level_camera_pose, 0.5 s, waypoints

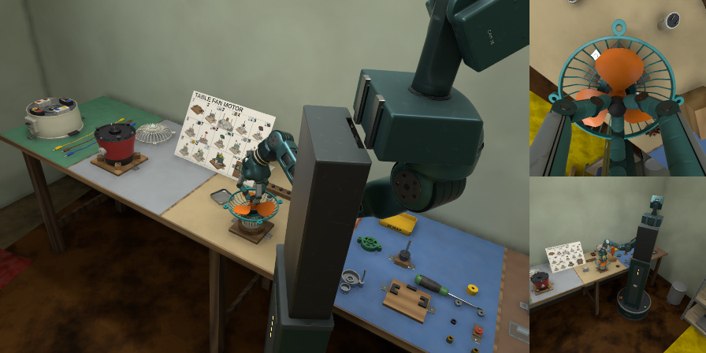R 24 807 1058, 1 100 -1, 97 -1 -25, 19, tips 0 -19 151, 15 9 151, -15 9 151. Base. Camera 1747, 4 56 83, 100 -7 0
R506702514501600499597499475019t500500500i500500500m500500500 B500500500

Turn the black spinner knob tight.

R506701514500600500593500462022t500497500i501500500m499500500
